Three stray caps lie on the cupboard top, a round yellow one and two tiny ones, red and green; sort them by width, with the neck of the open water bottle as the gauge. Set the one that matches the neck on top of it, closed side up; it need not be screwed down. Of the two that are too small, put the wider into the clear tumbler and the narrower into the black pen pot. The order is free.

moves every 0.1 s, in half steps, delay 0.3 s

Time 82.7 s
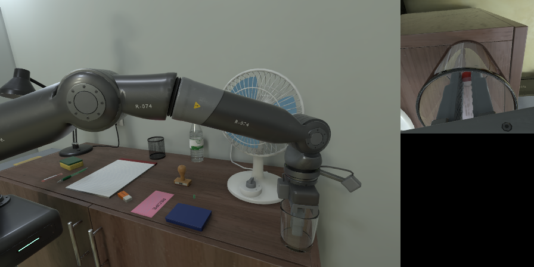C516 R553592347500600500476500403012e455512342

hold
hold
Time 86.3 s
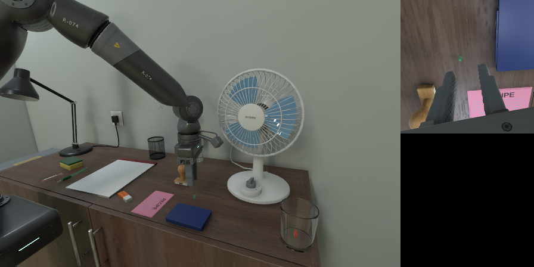C516 R492583393500600499476499403029e418464361

hold
R500502500500500500489
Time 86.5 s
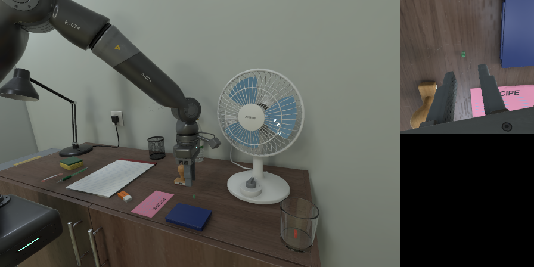C516 R490584396500600499476500403029e418465362

R506520501
R510538502
R510548502
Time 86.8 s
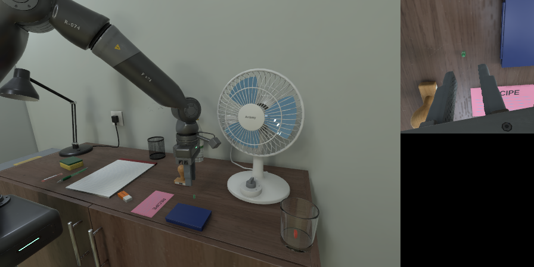C516 R490584396500600500476500403029e418465362

R504550502
R501540502
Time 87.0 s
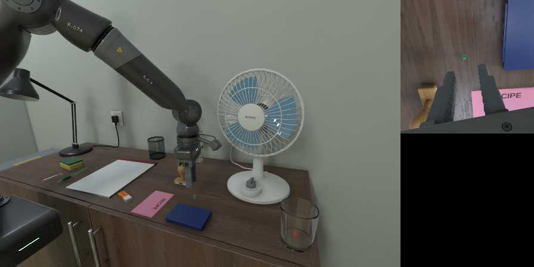C516 R491586396500600500476500403029e419466363

R500528500
R502514499
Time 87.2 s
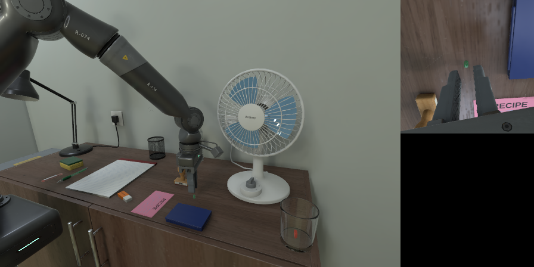C516 R492592396500600499476500403018e422469364

hold
R500500500
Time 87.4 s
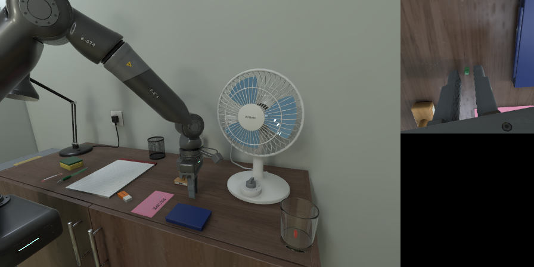C516 R492596396500600500476500403018e424471365

R500498500501500502481
hold
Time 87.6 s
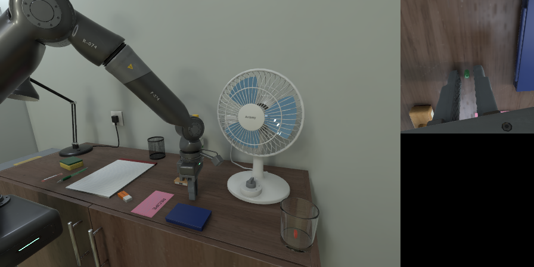C516 R492598396500600500476500403018e425472365

R500500500500500500500
hold
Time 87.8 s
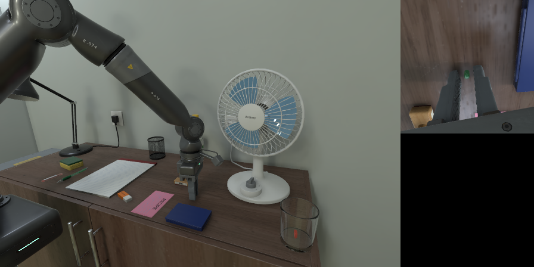C516 R492598396500600500476500403018e425472365

hold
hold
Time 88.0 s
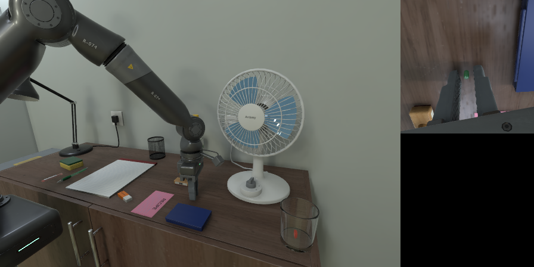C516 R492598396500600500476500403018e425472365

hold
hold
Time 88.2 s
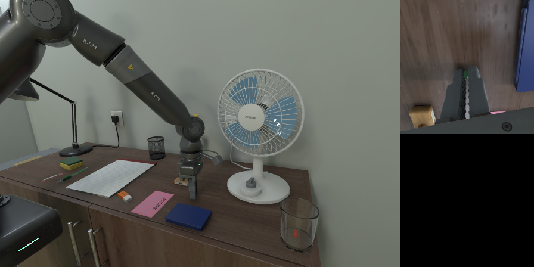C516 R492598396500600500476500403006e425472365

R498474504500496500500
R493448511500490500500
R481428531500480500500
R472422551500472500500
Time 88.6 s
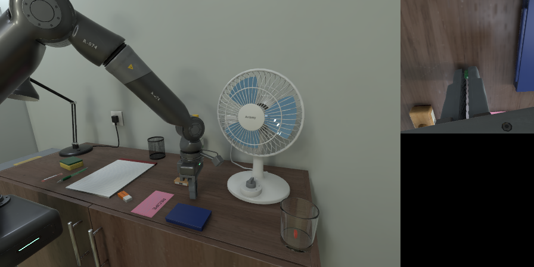C516 R492598396500600500476500403006e425472365

R463424569500468500500
R456436579500466500500
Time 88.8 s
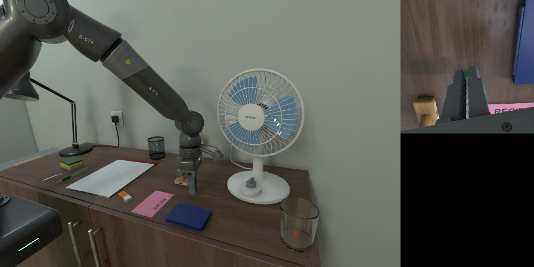C516 R491592397500600500479500402006e422469364

R453446585498466501500
R451454589498466501500
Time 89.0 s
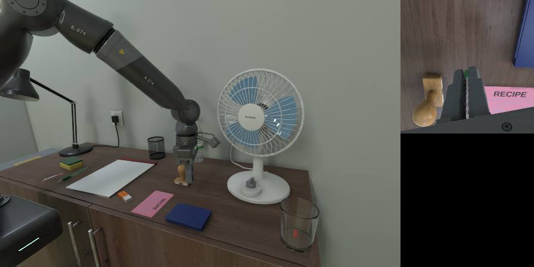C516 R489584402500600500489500401006e418465364

R449464593501466502500
R448470594501466502500
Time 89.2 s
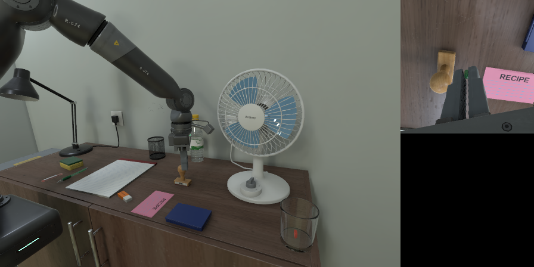C516 R484577411501600500502500400006e414463365

R446476595500466500500
R446478595500466500500
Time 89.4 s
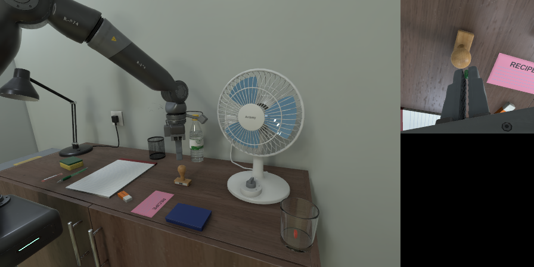C516 R479572420500600499515499401006e411462368

R448482597500466500500
R448486597500468500500
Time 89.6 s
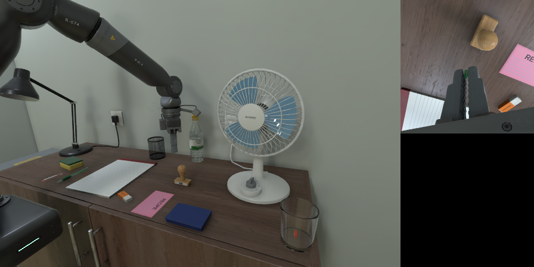C516 R473568431500600500528500404006e410462370

R445490597500468500500
R445494597501466502500
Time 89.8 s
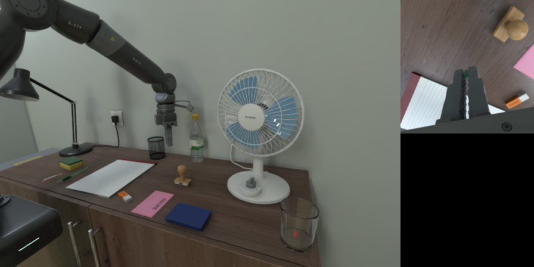C516 R467566441500600499540499408006e408463374

R446498598503466500500
R448502597502466499500
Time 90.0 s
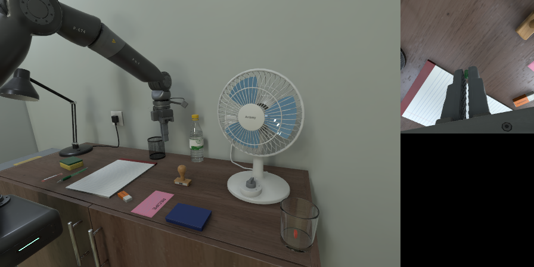C516 R462564452500600499551499414006e407465379

R448506594500468500500
R452510586500470500500
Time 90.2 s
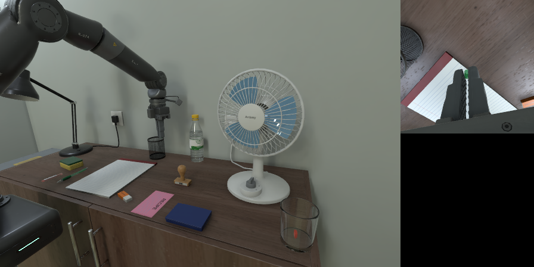C516 R457564460500600499559499419006e407467384

R463512566500476500500
R476510543500484500500
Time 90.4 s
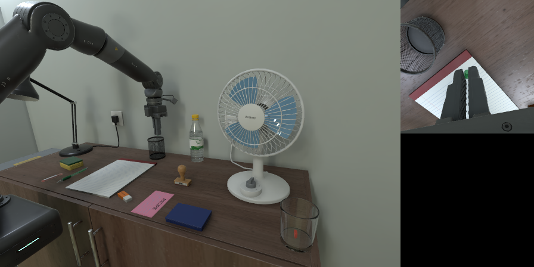C516 R450564473500600500571500430006e407471390

R488506523
hold
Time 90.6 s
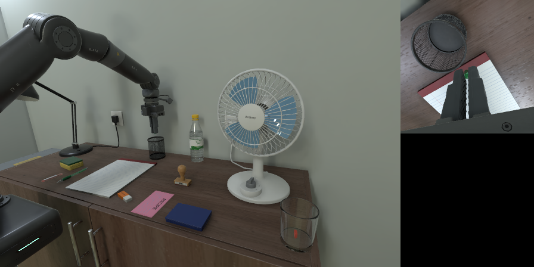C516 R445565483500600499579500438006e406476396

hold
hold
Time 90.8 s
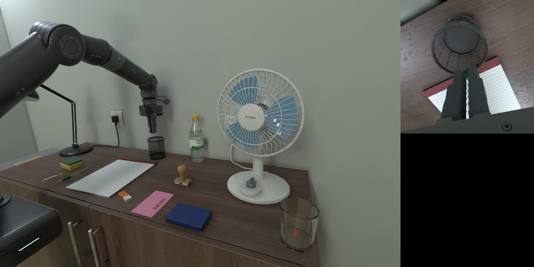C516 R442566488500600499583500444006e406479399

hold
R505518506
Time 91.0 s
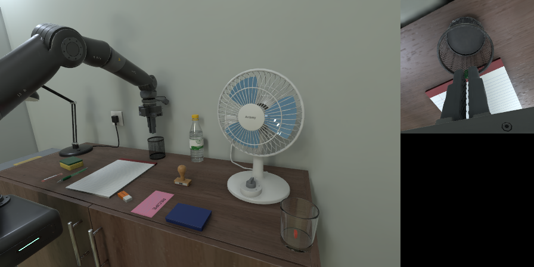C516 R442566489500600499583500444006e406479400

R510538512
R509556511502498499500
R504564505
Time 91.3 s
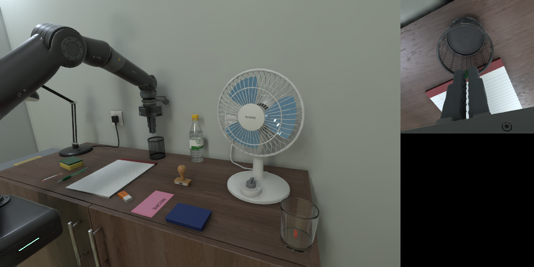C516 R442566489500600499583500444006e406479400

R501570502500500500500
R500570500
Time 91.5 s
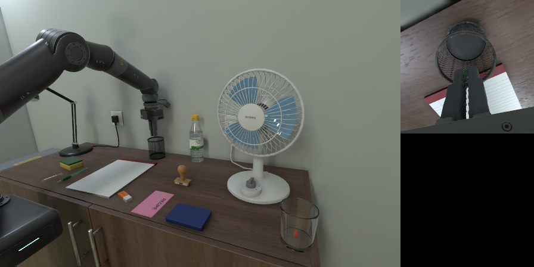C516 R443570490500600499583500444006e407482402

R500562500
R500550500
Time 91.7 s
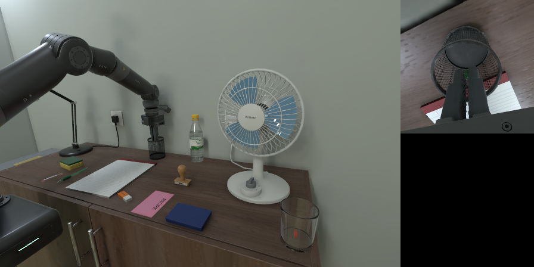C516 R443579491500600500583500445006e408485403

R500538500
R500526500500500500510
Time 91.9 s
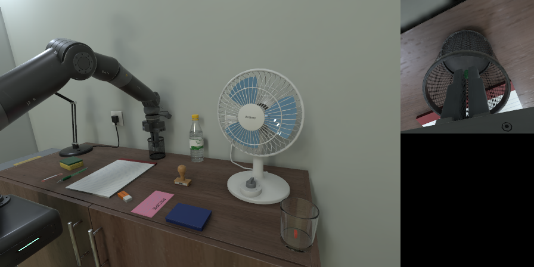C516 R443585491500600500583500444006e409488405

R499514498
hold
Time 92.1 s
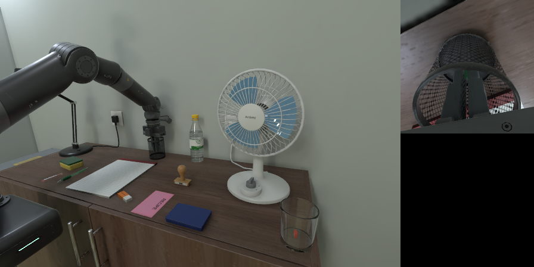C516 R443592491500600500583500444006e410490406

hold
hold
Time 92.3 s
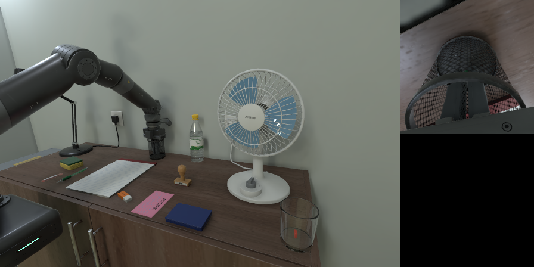C516 R443594491500600499583500444006e410492407

hold
hold
